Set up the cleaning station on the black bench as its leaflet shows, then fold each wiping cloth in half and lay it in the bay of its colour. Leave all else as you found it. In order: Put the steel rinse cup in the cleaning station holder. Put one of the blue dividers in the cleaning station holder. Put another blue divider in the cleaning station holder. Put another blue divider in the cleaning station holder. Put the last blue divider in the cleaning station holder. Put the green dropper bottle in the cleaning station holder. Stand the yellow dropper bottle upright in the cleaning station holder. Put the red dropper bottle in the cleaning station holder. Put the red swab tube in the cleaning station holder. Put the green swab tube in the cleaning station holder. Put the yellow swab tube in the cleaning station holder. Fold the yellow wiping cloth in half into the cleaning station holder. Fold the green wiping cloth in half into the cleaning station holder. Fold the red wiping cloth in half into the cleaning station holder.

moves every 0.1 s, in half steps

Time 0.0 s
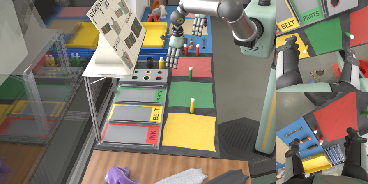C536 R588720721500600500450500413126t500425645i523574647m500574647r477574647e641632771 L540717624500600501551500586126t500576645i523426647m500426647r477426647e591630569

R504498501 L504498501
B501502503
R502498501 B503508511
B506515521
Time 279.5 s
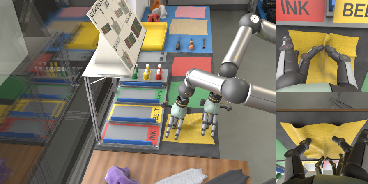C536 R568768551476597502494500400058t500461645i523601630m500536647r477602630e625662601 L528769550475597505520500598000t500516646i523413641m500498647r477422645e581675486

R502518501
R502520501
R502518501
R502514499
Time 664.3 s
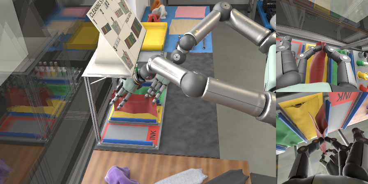C536 R503739576441579483487470405000t500497643i523585642m500514647r477588641e599659636 L459733579429564528512471595001t500512644i523414641m500493645r477413641e545671494

hold
hold
hold
R501498496 L501498496
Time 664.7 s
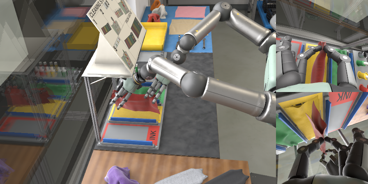C536 R503739576441579483487470405000t500497643i523585642m500514647r477588641e599659636 L459734579429564528512471595001t500512644i523414641m500493645r477413641e545671494

hold
hold
R502498501
hold
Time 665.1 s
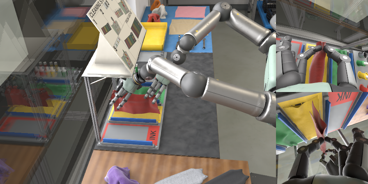C536 R503739576441579483487470405000t500497643i523585642m500514647r477588641e599659635 L459734579429564528512471595001t500512644i523414641m500493645r477413641e545671494

hold
R502500492 L502498492
R500500485 L502500486
R499502477 L499502477498502499500
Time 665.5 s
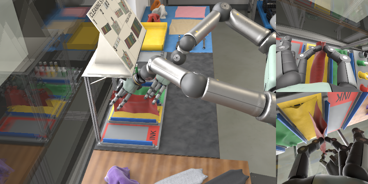C536 R503739575441579483487470405000t500497643i523585642m500514647r477588641e598659635 L459734578429564528512471595001t500512644i523414641m500493645r477413641e545671492

R500504473502500501500 L498502472496502499500
R501504471 L501502471
R499504470 L501502471498500501500
R499504470 L498502472496500501500
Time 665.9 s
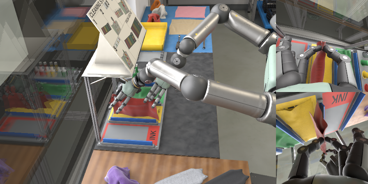C536 R502740569441579484487471405000t500497643i523585642m500514647r477588641e595660630 L459735572429565528513473596001t500512644i523414641m500493645r477413641e544670487

R500504473e486500477 L497502474496500499500
R499506475 L500504473496500499500
R499506475 L500506473496500501500
R500508473 L499506475496500501500
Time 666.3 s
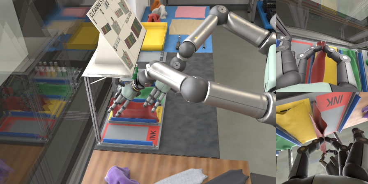C536 R502742563441579484487471405000t500497643i523585642m500514647r477588641e593660626 L458736566429566526513476596001t500512644i523414641m500493645r477413641e544670484

R499508475 L499506475496500499500
R499510475 L499510477494502498500
R499512477 L499512477494502498500
R500514479 L500514479494500498500
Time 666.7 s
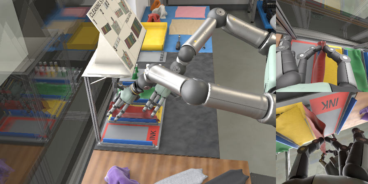C536 R501744557441579484487471405000t500497643i523585642m500514647r477588641e590662622 L457738561430568524513480597001t500512644i523414641m500493645r477413641e543670481

R501514482 L500516479494500498500
R501514482 L500516479494500498500
R500514481 L500514479494500498500
R500512481 L500514479492500498500
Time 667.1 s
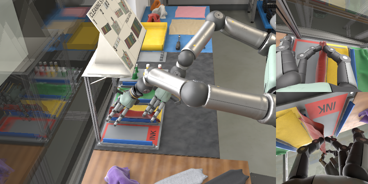C536 R500748553441579484487471405000t500497643i523585642m500514647r477588641e587664618 L456742556431570521513484598001t500512644i523414641m500493645r477413641e543671479

R501510482 L500514479492500498500
R501510482e491506481 L500514479492502498500
R501508484 L500514479492502498500
R500504487 L501510484494500498500
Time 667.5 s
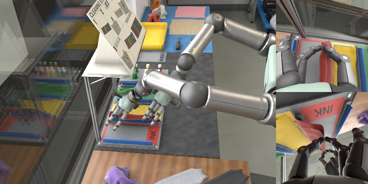C536 R500751549441579484488471405000t500497643i523585642m500514647r477588641e586665615 L456746551433572517514489598001t500512644i523414641m500493645r477413641e543672479

R500502492 L501506490496500499500
L502502494
L502498499
hold
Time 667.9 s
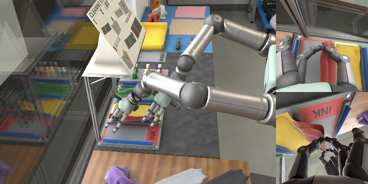C536 R500751548441579484487471405000t500497643i523585642m500514647r477588641e585665614 L455747549433573516514491599001t500512644i523414641m500493645r477413641e543672478

hold
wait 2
R501498496 L503498497498500499500
R502500492 L502498492
R502500488 L501498490498500501500
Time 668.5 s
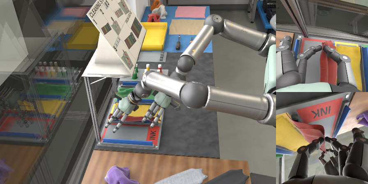C536 R500751547441579484487471405000t500497643i523585642m500514647r477588641e585666613 L455747549434573515514491599001t500512644i523414641m500493645r477413641e543672478

R502500488 L500500487498498501500
R502500488 L500500485498498501500
R500498487 L500500485496500501500
R500498485 L500500485
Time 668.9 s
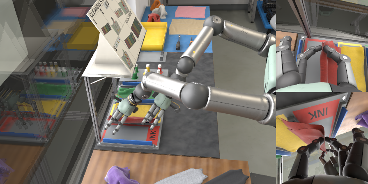C536 R499751544440579484487471405000t500497643i523585642m500514647r477588641e584666610 L455748546433573513513494599001t500512644i523414641m500493645r477413641e543672477

R502500486 L500500485498500499500
R502500486 L500498485496500501500
R500500487 L500498485
R501500490 L501498490
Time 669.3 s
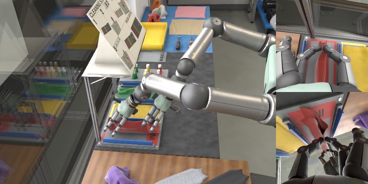C536 R499752541440579484488471405000t500497643i523585642m500514647r477588641e583667608 L454748542433573512513496599001t500512644i523414641m500493645r477413641e543671475

R502500492 L502498492498498499500e500500506
Le501498511
hold
hold
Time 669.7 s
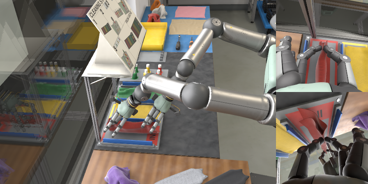C536 R499752540440579484488471405000t500497643i523585642m500514647r477588641e583667607 L454748541433573511512497599001t500512644i523414641m500493645r477413641e543671476

hold
L502498501
hold
hold
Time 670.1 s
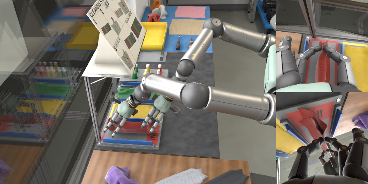C536 R499752540440579484488471405000t500497643i523585642m500514647r477588641e583667607 L454748541433573511512497599001t500512644i523414641m500493645r477413641e543671476

hold
hold
R503496503 L503496503
hold
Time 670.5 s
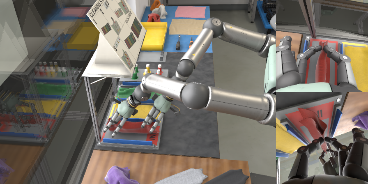C536 R499752540440579484488471405000t500497643i523585642m500514647r477588641e583667607 L454748541433573511512497599001t500512644i523414641m500493645r477413641e543671476

hold
hold
hold
hold
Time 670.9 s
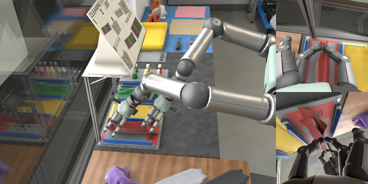C536 R499752540440579484488471405000t500497643i523585642m500514647r477588641e583667607 L454748541433573511512497599001t500512644i523414641m500493645r477413641e543671476

R503502503 L501500502502500501500
R500504506 L501502504
R500506508498498499500 L500504506502502501500
R499506510 L499506510504502501500
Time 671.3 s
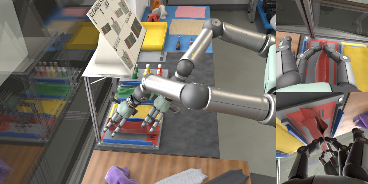C536 R498753541441579483488471405000t500497643i523585642m500514647r477588641e583668608 L454749542433573512513495599001t500512644i523414641m500493645r477413641e543671476

R500508513 L499506510
R498506512 L501506511504500501500
R500504513e499502502 L500504513
R500504513 L500502513502500501500
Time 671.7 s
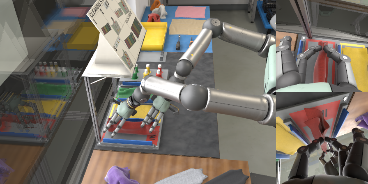C536 R498755543441579483488471405000t500497643i523585642m500514647r477588641e583669610 L453751545433573514513493599001t500512644i523414641m500493645r477413641e543673477

R502500513 L502498513504500499500
R502500515 L502498515
R501498517 L502498515502500501500
R502498515 L504500516502500501500
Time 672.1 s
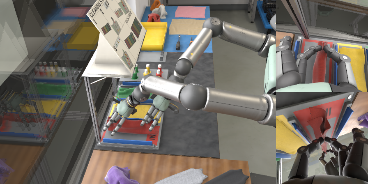C536 R498755547441579483488470405000t500497643i523585642m500514647r477588641e584669612 L453751548433572516513491599001t500512644i523414641m500493645r477413641e542674479

R500498513 L503500511
R501498509 L502498507502500501500
hold
hold
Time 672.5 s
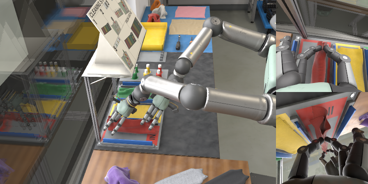C536 R497755548441579483488470405000t500497643i523585642m500514647r477588641e584669613 L453751549433572516513490599001t500512644i523414641m500493645r477413641e542674479

L502498501
hold
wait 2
R504492501 L505488504502500501500
R503482503 L506480506504500501500
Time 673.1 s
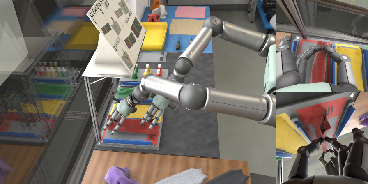C536 R497755548441579483488470405000t500497643i523585642m500514647r477588641e584668613 L453750550433572517513489598001t500512644i523414641m500493645r477413641e542674479

R505472506 L506472506506500502500
R507468504 L508468507507500504500
R509466505500502500500 L508464509509498505500
R508468509e508480500 L509466511508498502500
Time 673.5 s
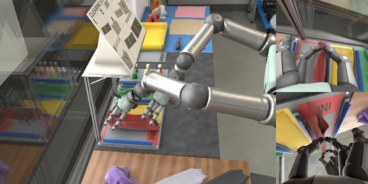C536 R499748549441579483487470405000t500497643i523585642m500514647r477588641e586665615 L454743551431569521513483598001t500512644i523414641m500493645r477413641e543672476

R505470510 L507468511508500502500
R505472510 L507470512507500504500
R507474512 L508474515505500504500
R507478517 L509476519506500502500
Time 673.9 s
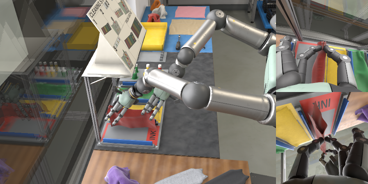C536 R499742551441579483487470405000t500497643i523585642m500514647r477588641e588661616 L455737554429567524513479597001t500512644i523414641m500493645r477413641e544670475

R508480521 L507480523506500502500
R507484525 L509486526504500501500
R506490529502500501500 L508490530504500501500
R507494531 L507492531504498501500
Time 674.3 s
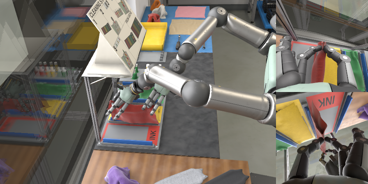C536 R500740557441579484488471405000t500497643i523585642m500514647r477588641e591659621 L456735560429565526513476596001t500512644i523414641m500493645r477413641e544669477

R507494531 L507492531504500501500
R506494533 L508494534
R508496534e512498522 L508494534502500499500
R508496534e512498522 L508496534
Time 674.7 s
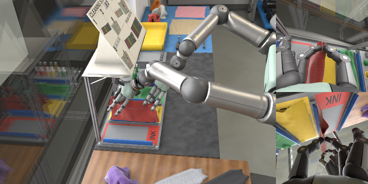C536 R502739564441579484487471405000t500497643i523585642m500514647r477588641e593659626 L458734568429565527513474596001t500512644i523414641m500493645r477413641e544670483

R506496535e512500522 L508496534504500501500
R506498535 L508496534504500501500
R506496535 L506496533
R506496533 L506496533502500499500
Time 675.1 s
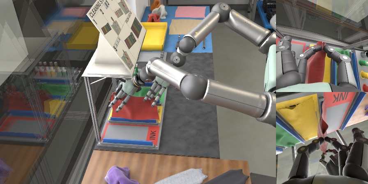C536 R503739572441579484487471405000t500497643i523585642m500514647r477588641e597659632 L459734575429564529513472595001t500512644i523414641m500493645r477413641e544670489

R506498527 L506496527
R505498516 L505496516502500501500
R504498507
L502498501
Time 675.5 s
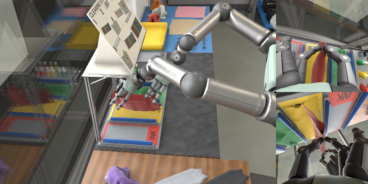C536 R503739576441579484487471405000t500497643i523585642m500514647r477588641e599659635 L459733579429564529513471595001t500512644i523414641m500493645r477413641e544671492

hold
L502498499
hold
hold
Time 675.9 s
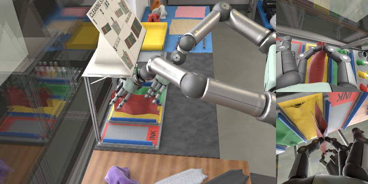C536 R503739575441579484487471405000t500497643i523585642m500514647r477588641e599659635 L459733579429564529513471595001t500512644i523414641m500493645r477413641e544671492

R501498498 L501496496
R501498496
L501498496
R502498499
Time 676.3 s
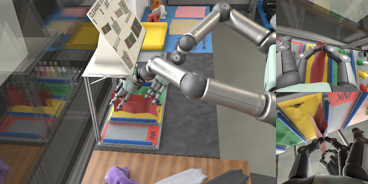C536 R503739575441579484487471405000t500497643i523585642m500514647r477588641e598659635 L459733578429564529513471595001t500512644i523414641m500493645r477413641e544671492

hold
hold
hold
R500500492 L502500492
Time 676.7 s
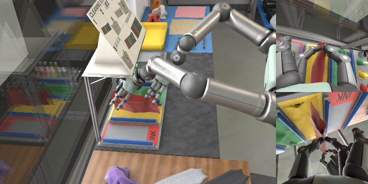C536 R503739575441579484487471405000t500497643i523585642m500514647r477588641e599659635 L459733578429564529513471595001t500512644i523414641m500493645r477413641e544671492

R501502484 L501500484498500499500
R499504475 L499502475
R499504468 L499504470496500501500
R498504466e483502474 L498504466496500501500
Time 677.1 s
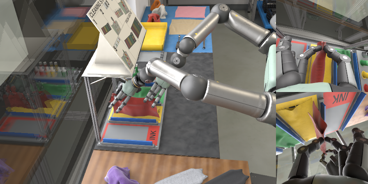C536 R502740569441579484487471405000t500497643i523585642m500514647r477588641e596660631 L458735573429565528513473595001t500512644i523414641m500493645r477413641e544671488

R500504466e485502474 L499504468496500499500
R499506468e484506476 L499504468494500498500
R499508470e484508478 L499506470494500500500
R498510472e484508478 L498508472494500500500
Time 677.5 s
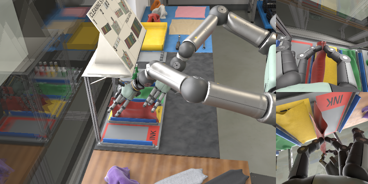C536 R502742563441579484487471405000t500497643i523585642m500514647r477588641e593660626 L458736566429566525513477596001t500512644i523414641m500493645r477413641e544670484

R500512473e485510481 L498512472494500498500
R500512473e485512481 L500514473492500498500
R499512475498500501500e487512481 L499514475492500498500
R498516479 L498516479492500498500
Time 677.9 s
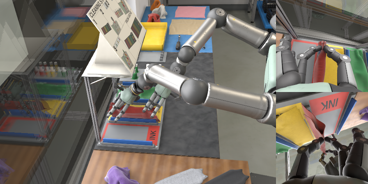C536 R501745557440579483487470405000t500497643i523585642m500514647r477588641e590661622 L457740560431569522512482598001t500512644i523414641m500493645r477413641e543670482

R500518481 L500518479490500497500
R500516481 L500520479490502497500
R500516481 L500520479490502497500e499502510
R500516481 L500518479490500497500
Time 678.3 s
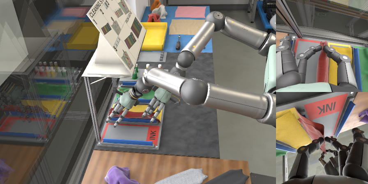C536 R500749553440579483487470405000t500497643i523585642m500514647r477588641e588664619 L456745555432572517513489599001t500512644i523414641m500493645r477413641e543671482

R501518482 L499516483489500496500
R501516484 L501518484489500496500
R500514485499500502500 L499516483488500498500
R500512485 L499514483488500498500
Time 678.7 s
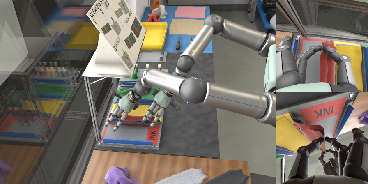C536 R500753549440578483488470405000t500497643i523585642m500514647r477588641e585667616 L455749551434574511513497599001t500512644i523414641m500493645r477413641e543672485

R501512484498500501500 L500514485490500497500
R501512484 L500512485490500497500
R500512485 L501512484488500498500e496520513
R500512485499500502500 L501512484488500498500e496522513
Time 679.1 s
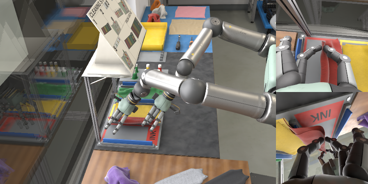C536 R499756546440578482488469406000t500497643i523585642m500514647r477588641e584669613 L455752548435576505513505599001t500512644i523414641m500493645r477413641e543673487

R501512484498500501500 L500514481489498496500e498520514
R501512484498500501500 L500514481489500496500
R498510485 L499512483488500498500
R500512485498500501500 L501514482488500498500
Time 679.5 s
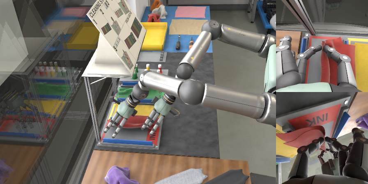C536 R498759542439577481488468406000t500497643i523585642m500514647r477588641e582672611 L454756544437578498513513598001t500512644i523414641m500493645r477413641e543676489

R501512484497500503500 L501512482490500497500e496520513
R501512484 L500512481490498497500e496526511
R501510484499502502500 L498512479490498497500e498522514
R502508488498502501500 L501510484490500497500e500516515
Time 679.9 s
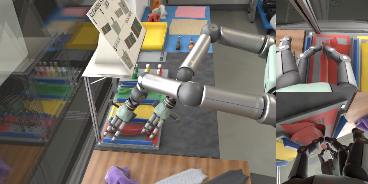C536 R498762538438576481488466407000t500497643i523585642m500514647r477588641e581674608 L453759539439579491512520597001t500512644i523414641m500493645r477413641e542679490

R502504492 L501504490494500500500
L503500497
R502500499 L504498499498500499500
hold
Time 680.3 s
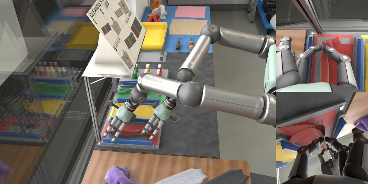C536 R498763537438576480488465407000t500497643i523585642m500514647r477588641e580675608 L453760538439579490513522597001t500512644i523414641m500493645r477413641e542680491

R502498501
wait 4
R503498503 L503498503
hold
hold
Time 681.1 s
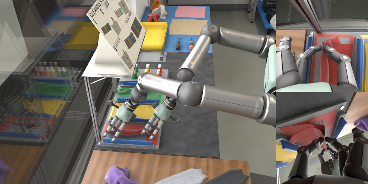C536 R498763538437575480488465407000t500497643i523585642m500514647r477588641e580675608 L453760538439579490513522597001t500512644i523414641m500493645r477413641e542680492

hold
R503494505 L503496503502500501500
R504490507 L504494507506500502500
R505486512 L505490512508500502500
R506484514502500501500 L506488514508500502500
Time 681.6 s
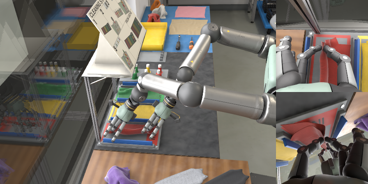C536 R498761539437575480488465407000t500497643i523585642m500514647r477588641e581674610 L454759540439579492512519597001t500512644i523414641m500493645r477413641e542680490

R507484517e506486508 L506488514510500503500
R507484517 L504488514510500503500
R505484516501500498500 L504488514510500501500
R505484516 L505488516510502501500
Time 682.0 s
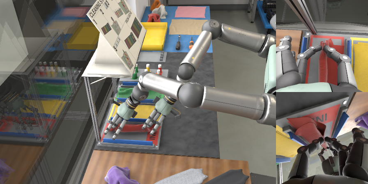C536 R499758543438576481488466407000t500497643i523585642m500514647r477588641e583671612 L454757543438578498512512598001t500512644i523414641m500493645r477413641e542679488

R505484516 L505490516510502503500
R505482516502498501500 L506490514508500502500
R506482514 L504490514508500500500
R506482514 L504488516510500501500
